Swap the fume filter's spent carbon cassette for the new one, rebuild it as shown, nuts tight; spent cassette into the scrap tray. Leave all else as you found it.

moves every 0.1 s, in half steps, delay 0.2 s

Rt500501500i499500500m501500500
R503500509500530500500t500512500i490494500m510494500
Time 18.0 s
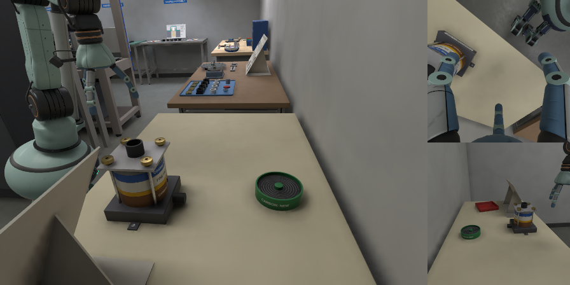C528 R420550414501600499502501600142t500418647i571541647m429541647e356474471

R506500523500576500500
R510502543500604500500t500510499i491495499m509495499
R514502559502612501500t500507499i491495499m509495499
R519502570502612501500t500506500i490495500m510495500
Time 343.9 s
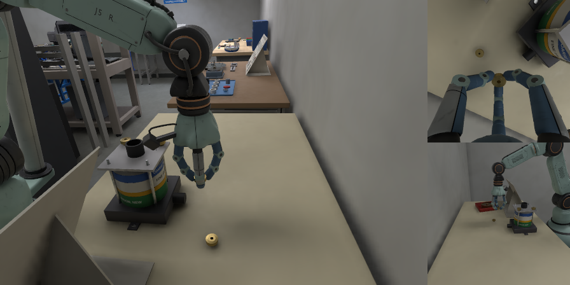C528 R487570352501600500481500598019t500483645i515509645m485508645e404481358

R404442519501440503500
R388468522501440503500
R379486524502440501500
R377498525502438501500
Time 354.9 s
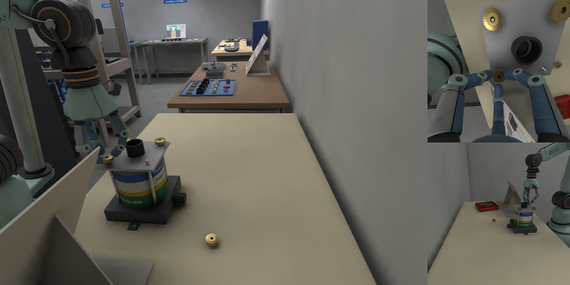C528 R437564362500600500587500450025t500479645i517510645m482510646e355474359

R500500500502380501500i502501501m499501501
R500500500500382500500t500499501
R500500500500380500500
R500500500500380500500
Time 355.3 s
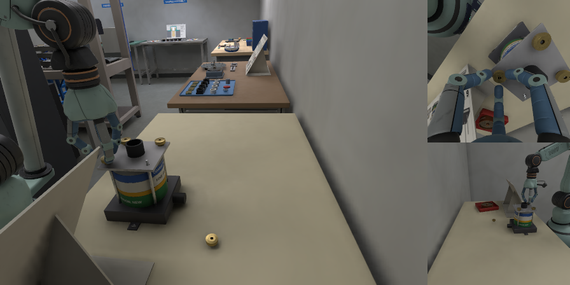C528 R437564362500600500593500536029t500477646i519511646m480512646e355474359

R500500500500380500500
R500500500500382500500
R500500500502380501500
R500500500502380501500
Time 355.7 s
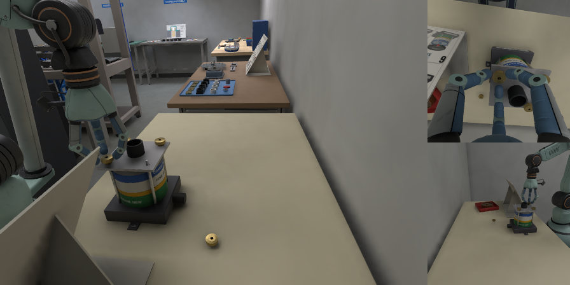C528 R437564362500600500531500595030t500477647i520511646m480512647e355474359

R500500500500380500500
R500506500501380498500
R500512500501388498500t500506500i496498500m505497500
R502512501500428500500
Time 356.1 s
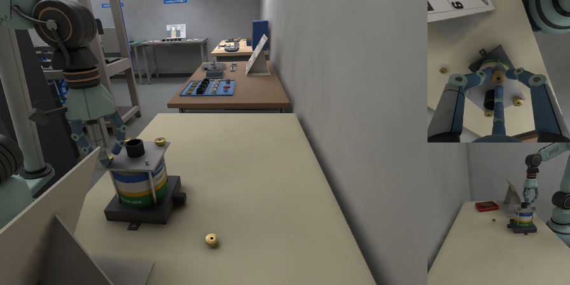C528 R437564362500600500445500584030t500477647i520511646m480512647e355474359

R502508501500476500500t500506500i496498500m505497500
R500504500500508500500t500505498i496498498m505496497
R500502500500528500500t500513493i485491491m516490490
R500502500500564500500t500520488i476486484m525485483
